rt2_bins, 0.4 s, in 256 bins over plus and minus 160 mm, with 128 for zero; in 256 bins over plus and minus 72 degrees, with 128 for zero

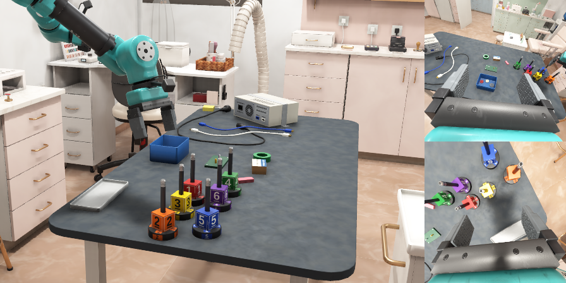R 630 -490 223, 18 -28 -94, -84 -55 0, 94. L 574 18 383, 88 -41 -22, -43 -90 -2, 94. Camera 393 -1702 563, 29 91 -29, 96 -29 3

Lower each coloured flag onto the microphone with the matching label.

1 128 128 128 128 128 128 1 128 128 128 128 128 128 0
